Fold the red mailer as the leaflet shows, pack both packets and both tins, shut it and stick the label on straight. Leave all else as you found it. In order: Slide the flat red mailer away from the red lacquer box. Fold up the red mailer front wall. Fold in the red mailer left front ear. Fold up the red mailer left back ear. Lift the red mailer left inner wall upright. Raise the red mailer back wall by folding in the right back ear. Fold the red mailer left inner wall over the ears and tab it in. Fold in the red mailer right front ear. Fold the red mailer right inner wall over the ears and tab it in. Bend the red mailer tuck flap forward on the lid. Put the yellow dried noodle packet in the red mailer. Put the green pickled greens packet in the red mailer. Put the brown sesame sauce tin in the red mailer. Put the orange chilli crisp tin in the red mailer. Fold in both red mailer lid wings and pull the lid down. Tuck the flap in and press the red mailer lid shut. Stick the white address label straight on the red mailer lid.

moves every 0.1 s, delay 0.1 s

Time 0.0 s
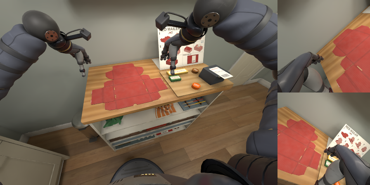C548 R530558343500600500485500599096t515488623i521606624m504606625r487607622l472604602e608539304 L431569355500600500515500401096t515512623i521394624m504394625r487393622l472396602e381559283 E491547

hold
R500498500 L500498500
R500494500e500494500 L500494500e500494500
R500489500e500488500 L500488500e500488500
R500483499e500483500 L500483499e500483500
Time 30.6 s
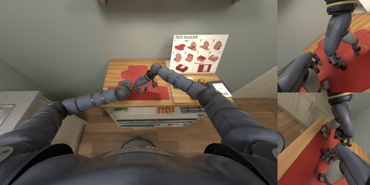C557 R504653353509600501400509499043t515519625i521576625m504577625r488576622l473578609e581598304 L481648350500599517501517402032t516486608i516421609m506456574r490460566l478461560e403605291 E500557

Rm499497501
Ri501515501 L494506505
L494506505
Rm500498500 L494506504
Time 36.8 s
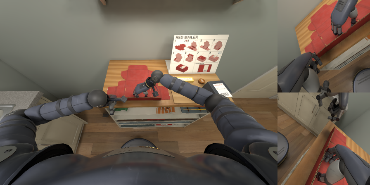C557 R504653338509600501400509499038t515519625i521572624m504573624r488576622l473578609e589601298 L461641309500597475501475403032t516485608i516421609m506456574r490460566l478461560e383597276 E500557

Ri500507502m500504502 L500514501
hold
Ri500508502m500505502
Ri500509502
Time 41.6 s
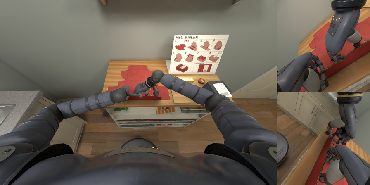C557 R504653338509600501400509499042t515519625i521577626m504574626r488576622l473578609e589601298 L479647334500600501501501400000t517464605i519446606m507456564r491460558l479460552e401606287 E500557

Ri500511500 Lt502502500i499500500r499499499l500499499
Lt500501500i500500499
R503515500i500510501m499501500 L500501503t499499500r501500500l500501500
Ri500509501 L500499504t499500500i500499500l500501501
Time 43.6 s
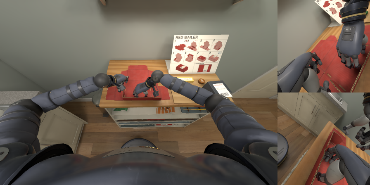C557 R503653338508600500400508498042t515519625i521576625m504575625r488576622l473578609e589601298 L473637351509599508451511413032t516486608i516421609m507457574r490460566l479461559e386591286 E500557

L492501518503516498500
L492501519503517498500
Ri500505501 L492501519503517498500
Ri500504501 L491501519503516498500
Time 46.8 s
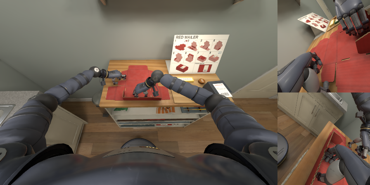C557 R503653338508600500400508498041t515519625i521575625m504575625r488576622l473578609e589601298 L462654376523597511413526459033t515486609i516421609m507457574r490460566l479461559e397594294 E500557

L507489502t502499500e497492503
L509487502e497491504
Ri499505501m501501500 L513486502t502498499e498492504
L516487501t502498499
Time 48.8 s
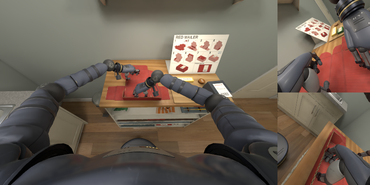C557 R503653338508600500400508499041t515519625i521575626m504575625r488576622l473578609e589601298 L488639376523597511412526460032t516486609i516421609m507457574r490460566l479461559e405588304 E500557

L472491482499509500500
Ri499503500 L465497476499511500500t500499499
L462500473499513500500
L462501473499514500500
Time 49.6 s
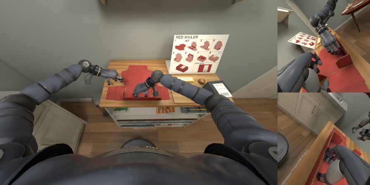C557 R503653338508600501400508498041t515519625i521575625m503575625r488576622l473578609e589601298 L458635353526597503404526492032t516485608i516421609m507457574r490460566l479461559e384585288 E500557

L472517489499506500500e492501488
L477523495499504500500
Rm500501500 L481528499
L482531501
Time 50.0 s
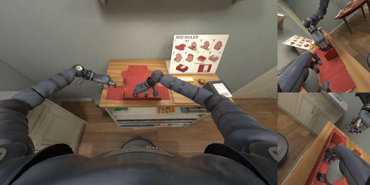C557 R503653338508600501400508498041t515519625i521575625m504575626r488576622l473578609e589601298 L447643348526597500403526500032t516485608i516421609m507457574r490460566l479461559e380585283 E500557

L485526502
L493514502
Ri499504501
hold
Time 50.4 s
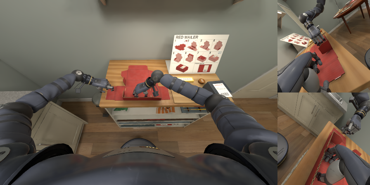C557 R503653338508600500400508498041t515519625i521575625m504575625r488576622l473578609e589601298 L442651348526596500404526500032t516485608i516421609m507457574r490460566l479461559e381589281 E500557

hold
L500508502
L500514503
L500514502
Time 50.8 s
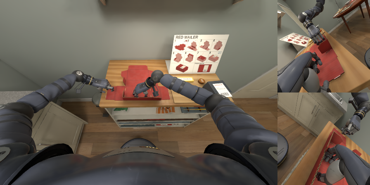C557 R503653338508600500400508498041t515519625i521575625m504575625r488576622l473578609e589601298 L441653348526597500403526500032t516485608i516421609m507457574r490460566l479461559e381589282 E500557

L500511502
hold
Ri500504501m499500500 L501503502
L503502502
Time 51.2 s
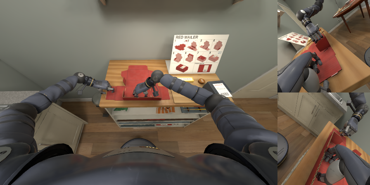C557 R503653338508600500400508498041t515519625i521575625m504575625r488576622l473578609e589601298 L441656348526597500403526500031t516485608i516421609m507457574r490460566l479461559e383591282 E500557

L505502502t500501501
L506502502
L506501502
L504499502
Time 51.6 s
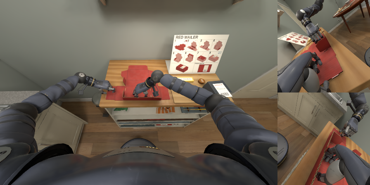C557 R503653338508600500400508498041t515519625i521575625m503575625r488576622l473578609e589601298 L443656348526597500403526499032t516486608i516421609m507457574r490460566l479461559e383592282 E500557

Rm501500500 L502497502t500500501
L502494502
Ri500504501 L502493502e497493501
L503492502
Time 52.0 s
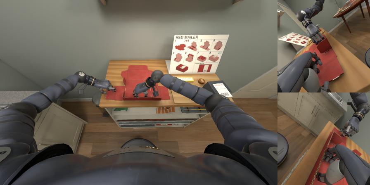C557 R503653338508600500400508498041t515519625i521575625m504575625r488576622l473578609e589601298 L444654348526597500403526499033t516487609i516421609m507457574r490460566l479461559e383591282 E500557

L504491502t500498499
L506490502
L507489502t499497498
L510489501
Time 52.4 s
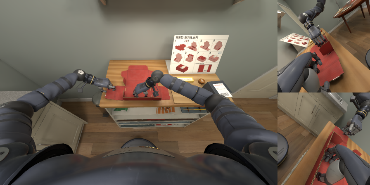C557 R504653338509600500400509498041t515519625i521575625m504575625r488576622l473578609e589601298 L445650348526597500403526499034t516487609i516421609m507457574r490460566l479461559e382588282 E500557

L512490501
L513491502500501500500t499497498
L514493502t500496498
Ri500505502m499501501 L515494502
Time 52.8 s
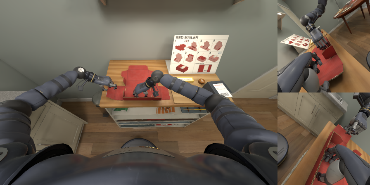C557 R504653338509600500400509498041t515519625i521575625m504575625r488576622l473578609e589601298 L449645348525597500403525500032t516486608i516421609m507457574r490460566l479461559e381587283 E500557

L515495502
Rm499501500 L517497503500500497500t499499500
L520500504500500495500t499500501
L521504504499500494500
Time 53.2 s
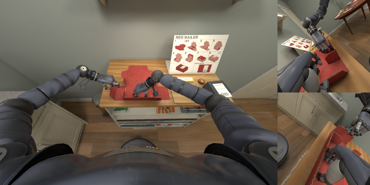C557 R503653338508600501400508499041t515519625i521575626m503576626r488576622l473578609e589601298 L455642349528596501404528500030t516483607i516421609m507457574r490460566l479461559e382587285 E500557

Rm501500500 L520506505499500494500t500501501
Ri500505501m501499500 L519507505500500494500
L518508505500500495500t500500501e509508505
Ri500506500 L516510505500500495500
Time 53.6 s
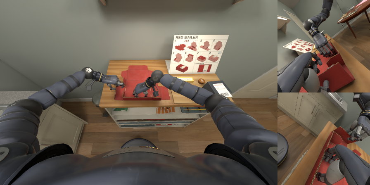C557 R503653338508600500400508498041t515519625i521575626m504575625r488576622l473578609e589601298 L463644350536593500407536500031t516485608i516421609m507457574r490460566l479461559e386591286 E500557

L514510505500500496500
L512511505500500497500t499500500
L510511504
L506508503
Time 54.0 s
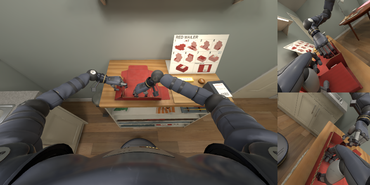C557 R503653338509600500400509498041t515519625i521575625m504575625r488576622l473578609e589601298 L469647351541591500409541500032t516485608i516421609m507457574r490460566l479461559e390595288 E500557

hold
hold
Ri500505502
L499502502499500501500t501496498i501504499
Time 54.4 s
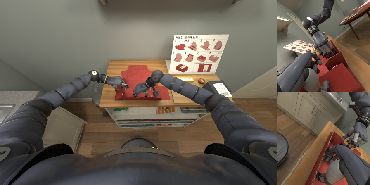C557 R503653338509600501400509498041t515519625i521575625m504575625r488576622l473578609e589601298 L470648351541591501409541500032t515485608i516421609m507457574r490460566l479461559e392596288 E500557

Rm499500501 L493501501499500505500t501495498i500505499
Ri500505501 L486500501500500508500
Ri500505501 L482500501500500510500t501495500i500505500
Rm500500499 L481500500500500510500i501505500
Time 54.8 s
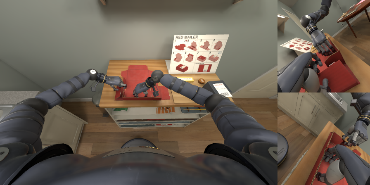C557 R503653338508600500400508498041t515519625i521575625m504575626r488576622l473578609e589601298 L465648351533595500405533500025t516481606i516425608m507457574r490460566l479461559e390593288 E500557

L482500500500500510500t500502500i501505500
L482501500499500510500i501505500
L482500501499500510500i501505500e492485501
Rm500500501 L483501501500500510500i499500500
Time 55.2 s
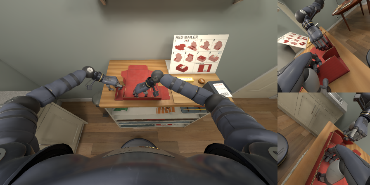C557 R503653338508600501400508498041t515519625i521575625m504575625r488576622l473578609e589601298 L457647350518598500402518500022t516481606i517431608m507456574r490460566l479461559e386588288 E500557

L488504501t500494499i500506497m500500499r500499499l500500499
Ri500504501 L494506500499500503500t501485496i502514493m500500498r500499498l500499498
Lt502477493i504521488m500500497r500500497l501500497
Lt502480493i504520488m500500497r500500497l501499497
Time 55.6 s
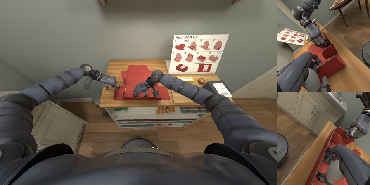C557 R503653338508600501400508499041t515519625i521576625m504574625r488576622l473578609e589601298 L453646350511599501401511499010t516472604i518438605m507457569r490459564l478461558e383584288 E500557

Ri500504501m500501500 L500506501t502485495i502516492m500500497r500500497
Lt502487496i500512497m500500497r500500497l500500498
Ri500504501 Lt502486495i501513496r500500497l500500498
Rm501501500 Lt503483492i502515494m500499498l500500498
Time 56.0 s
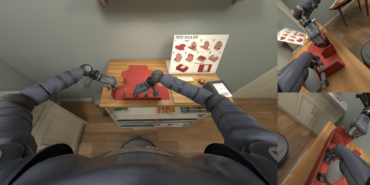C557 R504653338509600501400509499041t515519625i521575625m504575625r488576622l473578609e589601298 L452646350510599501401510499000t517464603i520448602m507457565r490460561l479460555e383584288 E500557

Lt504481489i503516491r500499497l500499498
Lt503480488i503517490l500499498
Lm500499499
Rm499500500 Lt504479487i504517489r499499499l500499499
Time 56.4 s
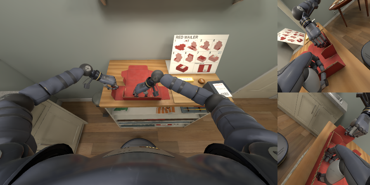C557 R504653338509600501400509499041t515519625i521575625m505575625r488576622l473578609e589601298 L452646350510599501401510499000t517464604i520449604m507456564r490459557l479459552e383584288 E500557

hold
L502507502
L503505502499501502500r500499499
Ri501503501 L504501503499501504500
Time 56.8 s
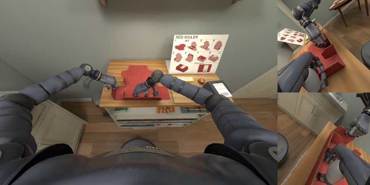C557 R503653338508600501400508499041t515519625i521575625m504575625r488576622l473578609e589601298 L452646350510600501400510499000t517463605i520449604m507455563r490458557l478459552e383584288 E500557

L507497503499500506500
L508493503500500507500
L509490503500500508500t503479484i504517486r500499499l500500499
Rm501500500 L511489502500500509500t504476483i505520485
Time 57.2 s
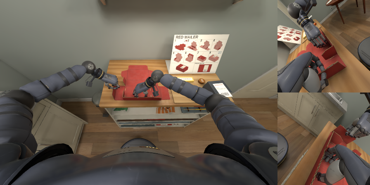C557 R503653338508600500400508499041t515519625i521575625m504575625r488576622l473578609e589601298 L454643349500600500400500500000t518463606i520449605m507455563r490458556l478458551e384581290 E500557

L513488502500500510500
L515488502500500510500
L517487502499500511500t503476482i505520482
L519488502499500511500
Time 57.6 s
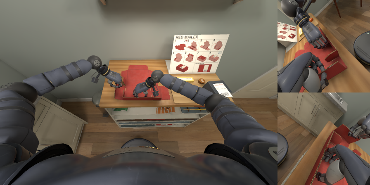C557 R503653338508600500400508499041t515519625i522575625m505575625r488576622l473578609e589601298 L459638349484599500401484500000t517463607i519450607m507455563r490457555l478458551e388577296 E500557

Ri499504502 L521491502500500512500
Rm499500500 L522494501500500512500e523488521
L523496501500501511500
Ri500506501 L523498501500501511500
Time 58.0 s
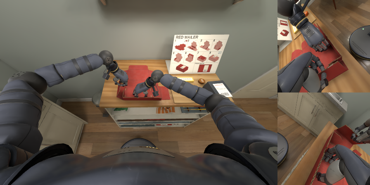C557 R503653338508600500400509498040t515519625i521574626m504575625r488576622l473578609e589601298 L468634350467594500406467499000t517463606i520450607m507455563r490457555l478458551e397573305 E500557

L523501501499500511500
L521502501499500510500i505521480
L514503501499500506500
L504502501
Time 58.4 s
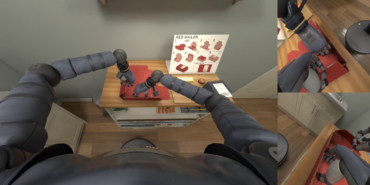C557 R503653338508600500400508498041t515519625i521574626m504575625r488576622l473578609e589601298 L476633350452588500412452499000t517463606i519449607m507455563r490457555l478458551e409570313 E500557

Ri500506500 L489502501500501494500
L478502502500501488500
L474503501499501486500t503477483
L476505501499500487500
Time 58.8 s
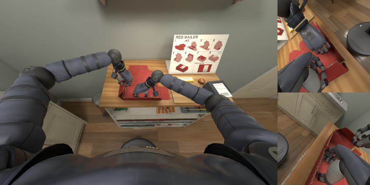C557 R504653338509600500400509499041t515519625i521575625m504575625r488576622l473578609e589601298 L470633350461592501408461499000t517463606i520449607m507455563r490457555l478458551e404571310 E500557

L483506501499500490500
Ri500506502 L489505501500500493500
Rm501502501 L495503501
hold
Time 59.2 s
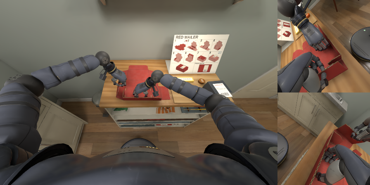C557 R503653338509600500400509498041t515519625i521575625m504574625r488576622l473578609e589601298 L464635349474597500403474499000t517463606i520450607m507455563r490457555l478458551e394574302 E500557

hold
L500503501t503478488i504520486
Lt501488500i500506502m499504511r500500501
Rm500502501 Lt499511516i499482519m498494540r500502502l501501501
L501501502t496535517i502454517m498462558r500502506l501501503
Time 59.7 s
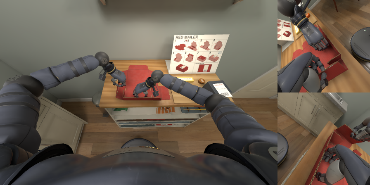C557 R503653338509600501400509498041t515519625i521575625m505575625r488576622l473578609e589601298 L464635349474597500403474499000t517463608i519450609m507456565r490457556l478458551e393574302 E500557

Rm499502501 Lt498547511i505450510m498439548r500503506l501502506
Lt500534503i505465499m501446522r500501507
Ri500506502 Lt501518498i503485497
Ri500506502 Lt501508498m502489499r500499503l500500502
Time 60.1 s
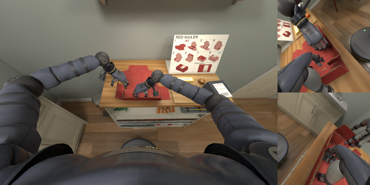C557 R503653338509600501400509498041t515519625i521575625m504575625r488576622l473578609e589601298 L464635349474597500403474499088t514505625i522400626m504405626r490460563l479461556e393574302 E500557

Lt500504499r500500502l500500502
Li501499500
R505510500i500507501m500501500 L501496502t500491501i501510501m500509500l500500502
R505500500 L502487502499501499500t500489501i500511501m500512500
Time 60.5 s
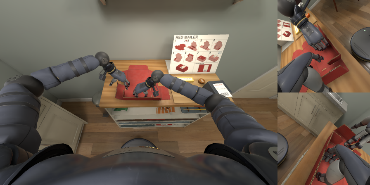C557 R503653338508600501400508498041t515519625i521575626m504576626r488576622l473578609e589601298 L464635350474597501403474499096t515512623i523394624m506394625r490460566l479461558e393574302 E500557

R508490504500501497500 L503480502t500487501i500512500m500512500
R512482509500503500500m500499500 L505478500500500500500t500488500i500510500m500512500e499486503
R521479516501505503500i500496499 L509480498502500499500t500488500i500512500m500512500e500489503
R532482524501508506500i500494499e523488493 L515485497504500497500t500488500i500512500m500512500
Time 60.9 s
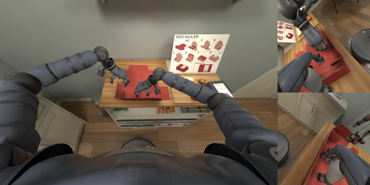C557 R507648339510599500401510501045t515519625i521581627m504576626r488576622l473578609e592598297 L465627349475597500403475500073t515497625i524409625m506409625r490460566l478461560e394570302 E500557

R538484530501509508500i500495499 L522491497505501496500t500488500i500511500m500512500
R540484532501509509500m500500499 L526494497506502495500t500495500i500501500m500502500
R541485531501510509500 L521497498505501495500t501481497i499508499m500509498r500500498l501500498
R540485531501510508500 L509499499t500498500i500503500m500503500r499500500l501500500
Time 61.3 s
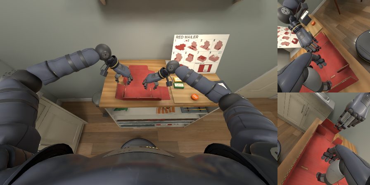C557 R522641351499600501401499513042t515519625i521576626m504575626r488576622l473578609e601594294 L474622348480598508402480500047t515484625i524422626m506422625r490460566l478461560e395570303 E500557

R530489524501507506500 L501500499501500499500t501487498i500510499m500509499r500500499l500500499
R513495511 Lt499506501i501499500m500499501r500500501l500500501
R503500502500501500500 Li500498500
Lt499508501
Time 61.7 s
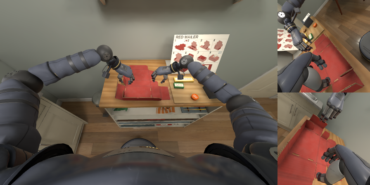C557 R534636361490599502403489523042t515519625i521575626m504575625r488576622l472578609e605592291 L477622348483598511401483500030t516474623i524429625m506429624r490460565l479461559e395570304 E500557

hold
hold
hold
L500501498
hold
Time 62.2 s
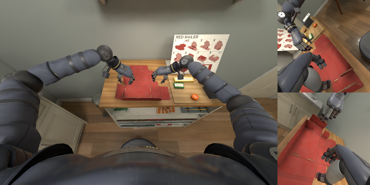C557 R535636361490599502403490524042t515519625i521575626m504575625r488576622l472578609e606592291 L477622348483598510401483500041t515481624i523425625m506425625r490460566l479461559e395570303 E500557

L500500498
hold
L500500500
hold
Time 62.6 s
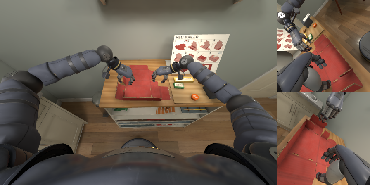C557 R534636361490599502403490524042t515519625i521575626m504575625r488576622l472578609e606592291 L477622347483598510401483500041t515481624i523425625m506425625r490460566l479461560e395571303 E500557

Rt500498500i500502500m500498500
Rt500491501i499511501m501485492r500491497l500497500
Rt500480501i496522501m501475477r501473482l503481495
Rt500474499i495524499m502472460r502466462l506466479
Rt501478497i496518496m502485462r502477455l506466458
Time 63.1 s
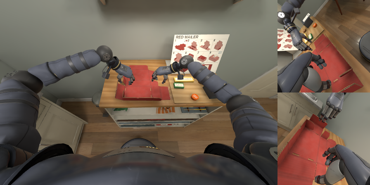C557 R534636361490599502403490524054t515505626i518593627m504554609r488555611l474565607e606592291 L477622347483598510401483500041t515481624i523425625m506425625r490460566l479461560e395571303 E500557

Rm501496478r501491468l503482459
Rm500498492l500496474
Rm500499495l500500491
Rr500500498l500501497
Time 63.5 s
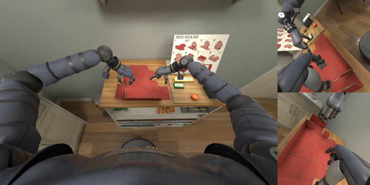C557 R534636361490599502403490524072t515488623i515606623m506544578r490539571l478539562e606592291 L477622347483598510401483500041t515481624i523425625m506425625r490460566l479461560e395571303 E500557

Rt500504501i500496501r500501495l501500498
R500502502500501501500t500515502i500484501 L511505500502500499500
R500505505501502502500t500517499i500482497 L526512499504501497500
R500508506501503502500t500514495i500485492 L530519499505501497500
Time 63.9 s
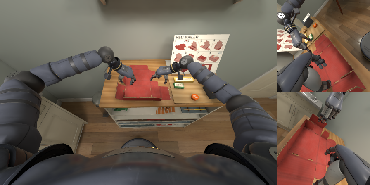C557 R535636362489599503404489525057t516497624i515595625m506544575r490540566l479539560e606593291 L481624348484598512401484500041t515482624i523425625m506425625r490460566l479461559e396571304 E500557

R500508507501503502500t499511489i500489485 L524523500504500497500
R500507507501503502500t500509486i500496492 L514526499
R499507506501503502500t500505491i500497493 L505530499501501499500e505512499
R499508506501502502500t500502498i500498498 L500532499
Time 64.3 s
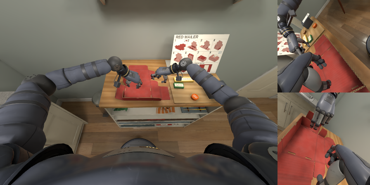C557 R534640365486599505405485529034t516513612i516581612m506544575r490540566l479539559e604595290 L489635347488598517401487500041t515481624i523425625m506425625r490460566l479461560e401578305 E500557

R500508506501502502500t500504501i501494497m500500498r500500499l500500499 L499532500
R500508507501503502500t500500499i500499500m500499500r501500500l500501500 L500531500
R500508507501503502500t500504498i500498500m500500499r500500499 L501529500
R500507506501503502500t500506498i500496499m500500497r500500497l500501498 L500522500
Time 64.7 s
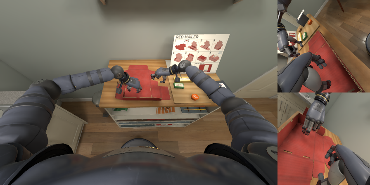C557 R534643368483598506407482532030t516515610i516577609m506543574r490540566l479539559e603597290 L489649347488598517401488500041t515481624i523425625m506425625r490460566l479461560e403584304 E500557

R500507506501503502500t500499499i500502500m500500499r500500499l501500500 L499514499
R500508506501503502500t500497499m500500502r500500501l500499501 L499511499
R500508507501503502500t500496499i499504500l500500501 L498514500
R500509508500503502500l500500501 L496515500i501496502
